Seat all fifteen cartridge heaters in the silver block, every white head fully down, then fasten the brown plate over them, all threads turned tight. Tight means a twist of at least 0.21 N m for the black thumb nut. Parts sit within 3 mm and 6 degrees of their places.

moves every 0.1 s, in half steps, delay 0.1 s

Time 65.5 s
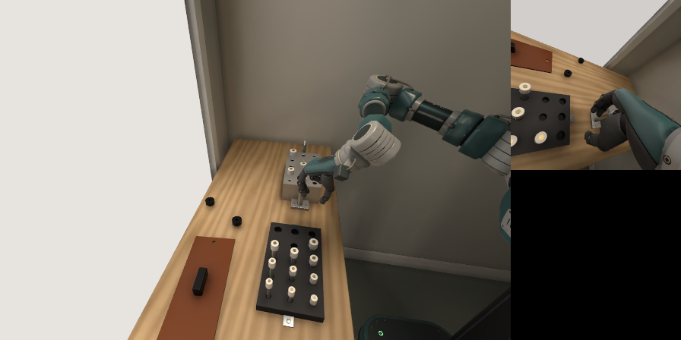C536 R534614366500600501425500566037t515520624i524573626m506573625r490540566l479539559e585564423

R498546419498490501500
R499554444500490500500
R500552469500492500500
R501538487
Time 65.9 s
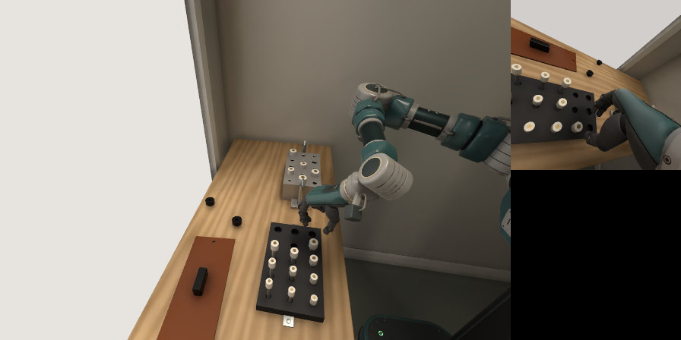C536 R533623352500600500421500561037t515520624i524573626m506573625r490540566l479539559e578568415

R503524497
R501510498
R501502498
R501500498
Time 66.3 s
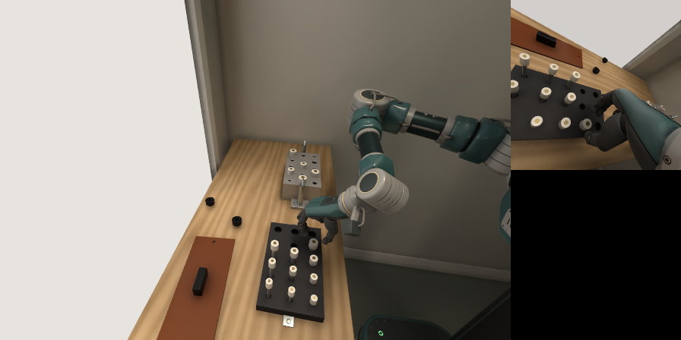C536 R533629351500600500420500560037t515520624i524573626m506573625r490540566l479539559e577571414

hold
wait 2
R501506498t500505500i500494500m500495500
R501514498
R501524498t500505500i500494500m500495500
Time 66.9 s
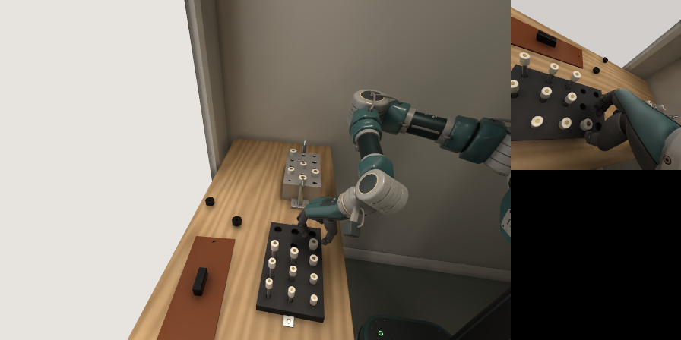C536 R533630351500600500420500559032t515523624i524570626m506571625r490540566l479539559e577571414

R501528498500498500500t500504500i500494500m500495500
R501524498t500504500i500494500m500495500
R501516498t500504500i500494500m500495500
Rt500505500i500494500m500495500
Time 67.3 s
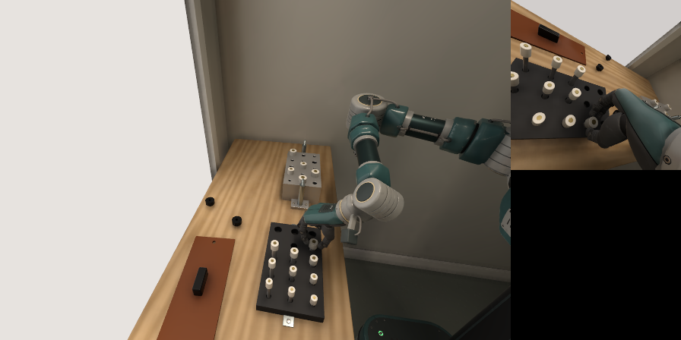C536 R533636351500600500419500559019t515528625i524562626m506564625r490540566l479539559e576575414

Rt500502500i500493500m500495500
Rt500503499i500497499m500499499
Rt501510497i499495498m500497498r500500498l500500498
Rt501517495i498494497m499494497r500500497
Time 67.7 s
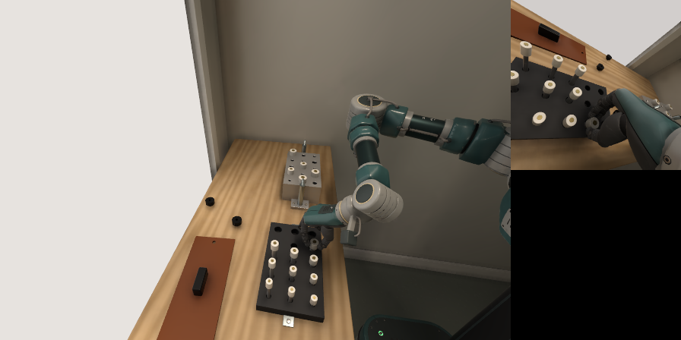C536 R533636351500600500419500559016t515529624i524559626m506562625r490540566l479539559e576575414

Rt502518495i498492497m499493497l501500497
Rt502518495i498490497m500491497r500500497
Rt502517495r500500497l501501497
Rr500500497
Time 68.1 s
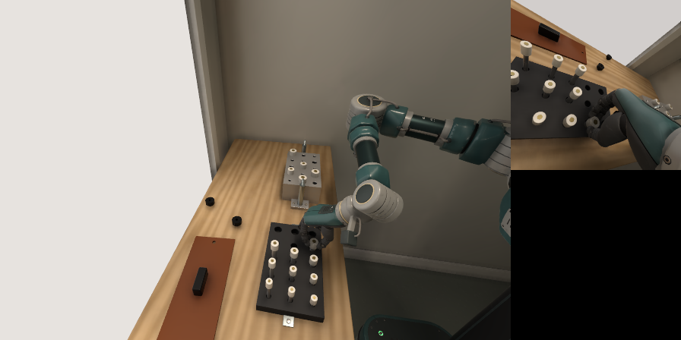C536 R533636351500600500419500559014t515531624i524559626m506562625r490540562l479539556e576575414

R501498498i498490496r500500497l500500498
R501494498r500500497l500500498
R501484498
R501472498
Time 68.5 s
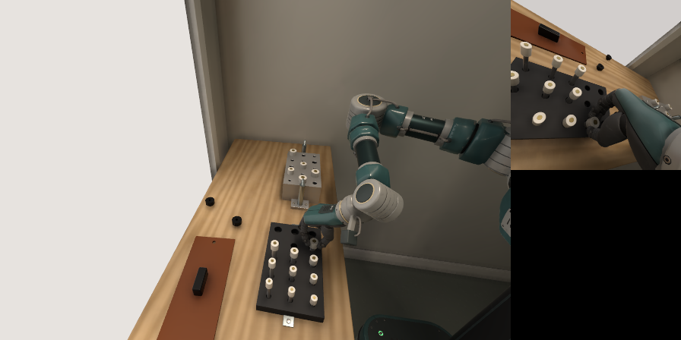C536 R533635351500600500419500559014t515531624i524559626m507562625r491540559l479540553e576574414

R502456501500502500500r499501498l500501499
R505442509500504500500
R509434533500508500500
R512436559500512500500r500502499l500501499
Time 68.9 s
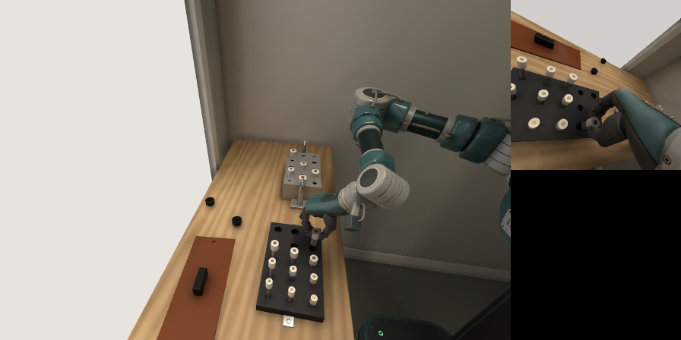C536 R533625352500600500420500560014t515531624i524559626m507562625r490541557l478541552e577570415

R519448582500512500500
R521462592500510500500
R521474598502510499500
R521480598502510499500
